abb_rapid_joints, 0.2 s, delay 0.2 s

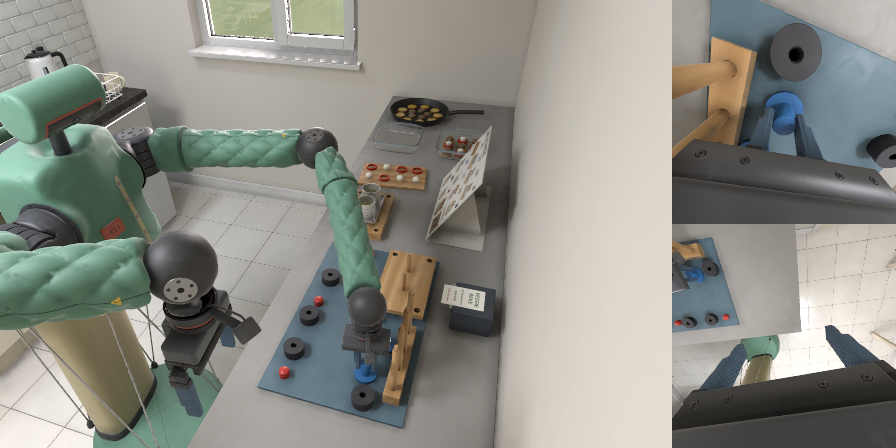R joints -14 124 24 107 123 -86 27, 653 -489 1312, 0 0 -100, 0 -100 0, 110. L joints 95 9 -110 80 -81 71 -22, 831 -138 909, 0 0 -100, -100 0 0, 29. Torso joints 688. Base. Camera 935 -865 1900, -18 78 -60, 98 21 -3
T_ROB_R: MoveAbsJ [-14.0,124.2,23.7,106.5,123.2,-86.3,26.9], vmax, fine, tool0;
T_ROB_R: g_MoveTo 110.0;
T_ROB_L: MoveAbsJ [95.4,9.1,-110.4,79.5,-81.3,71.5,-21.8], vmax, fine, tool0;
T_ROB_L: g_MoveTo 28.8;
Set_torso [688.4];
Set_base [0.0,0.0,0.0];

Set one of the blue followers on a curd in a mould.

T_ROB_L: MoveAbsJ [95.3,9.0,-110.4,79.3,-81.2,71.6,-21.9], vmax, fine, tool0;
T_ROB_L: g_MoveTo 21.8;
